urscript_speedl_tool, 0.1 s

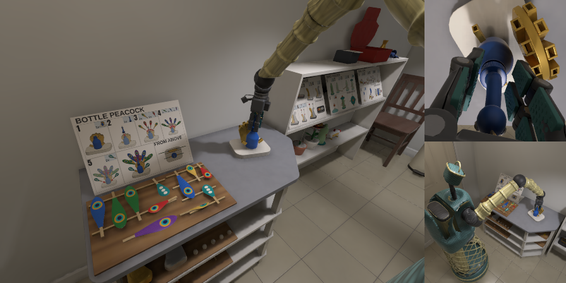R 229 444 852, -2 100 1, 46 0 89, 38. Base. Camera 1376, 2 54 84, 100 -4 0

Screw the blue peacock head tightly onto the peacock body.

speedl(in_tool([0.000, 0.000, 0.000, 0.00, 0.00, 0.00]), a=5)
rq_move(158)
set_base([0.000, 0.000, 0.00])
